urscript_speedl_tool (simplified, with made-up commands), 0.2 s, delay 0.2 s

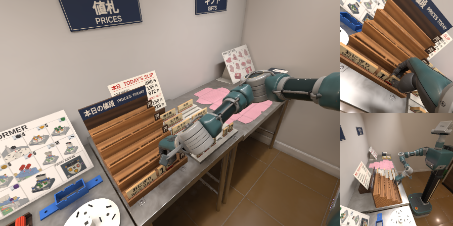R -49 475 405, -8 99 8, -65 -11 75, 3, tips 15 38 124, 24 56 125, 6 56 125, -10 42 56, -22 42 51. Base. Camera 519, -5 54 84, 100 9 0

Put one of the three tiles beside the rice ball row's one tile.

speedl(in_tool([-0.003, 0.002, 0.019, 0.00, 0.00, 0.00]), a=5)
rq_move(255)
set_thumb([0.000, 0.000, 0.000])
set_index([0.000, 0.000, 0.000])
set_middle([0.000, 0.000, 0.000])
set_ring([0.000, 0.000, 0.000])
set_little([0.000, 0.000, 0.000])
set_base([0.000, 0.000, 0.00])
